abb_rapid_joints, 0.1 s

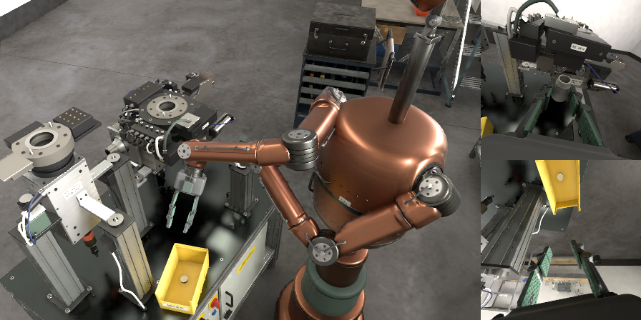R joints 118 -15 134 90 -64 -73 -110, 688 -196 428, 52 32 -79, -73 65 -21, 48. L joints 51 -9 -48 94 -154 59 13, 399 -415 466, 34 -85 -41, -93 -38 0, 36. Torso joints 658. Camera 894 564 1457, -37 -62 -69, -87 50 1
T_ROB_R: MoveAbsJ [117.9,-14.8,133.8,89.8,-64.3,-72.7,-110.2], vmax, fine, tool0;
T_ROB_R: g_MoveTo 47.6;
T_ROB_L: MoveAbsJ [51.2,-9.0,-47.6,94.0,-153.8,58.6,13.5], vmax, fine, tool0;
T_ROB_L: g_MoveTo 36.2;
Set_torso [657.8];

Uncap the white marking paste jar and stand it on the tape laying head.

T_ROB_R: MoveAbsJ [125.0,-16.5,133.1,92.9,-66.9,-73.1,-102.4], vmax, fine, tool0;
T_ROB_L: MoveAbsJ [63.1,-9.6,-46.3,93.9,-151.5,63.4,22.5], vmax, fine, tool0;
T_ROB_L: g_MoveTo 26.8;
